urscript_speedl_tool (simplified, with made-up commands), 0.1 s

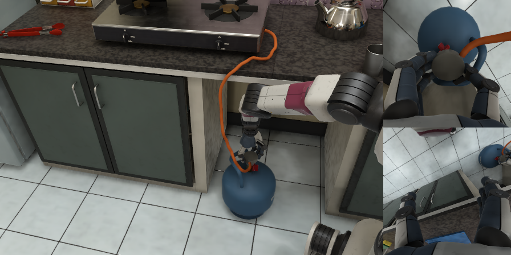R 635 595 787, 0 100 0, -81 -1 58, 126, tips 0 -75 145, 23 74 147, 0 74 147, -23 74 147. L 195 1186 1124, 4 100 -1, -86 3 -51, 56, tips 0 39 145, 23 -28 146, 0 -35 146, -23 -25 147. Camera 1527, -4 66 75, 100 6 0

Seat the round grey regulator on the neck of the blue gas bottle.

right: speedl(in_tool([0.000, 0.000, 0.000, 0.00, 0.00, 0.00]), a=5)
right: rq_move(0)
right: set_thumb([0.000, 0.000, 0.000])
right: set_index([0.000, 0.000, 0.000])
right: set_middle([0.000, 0.000, 0.000])
right: set_ring([0.000, 0.000, 0.000])
left: speedl(in_tool([-0.001, 0.001, -0.005, 0.00, 0.00, 0.00]), a=5)
left: rq_move(171)
left: set_thumb([0.000, 0.000, 0.000])
left: set_index([0.000, 0.000, 0.000])
left: set_middle([0.000, 0.000, 0.000])
left: set_ring([0.000, 0.000, 0.000])
